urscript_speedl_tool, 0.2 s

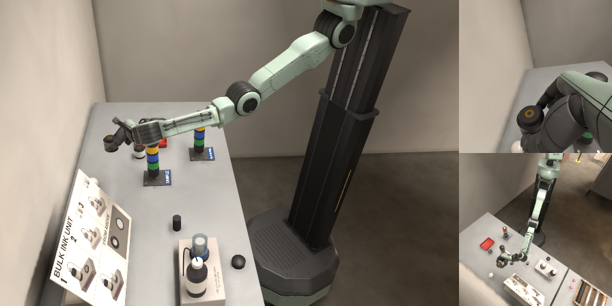R -367 835 1088, -70 71 4, 6 0 100, 27, tips 20 23 148, 20 85 150, 8 54 76, -14 52 68. Base. Camera 1106, 5 61 79, 100 -8 0

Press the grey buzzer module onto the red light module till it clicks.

speedl(in_tool([0.043, 0.049, -0.135, -0.25, 0.00, 0.25]), a=5)
rq_move(229)
set_thumb([0.000, 0.000, 0.000])
set_index([0.000, 0.000, 0.000])
set_middle([0.000, 0.000, 0.000])
set_ring([0.000, 0.000, 0.000])
set_base([0.000, 0.000, 0.00])
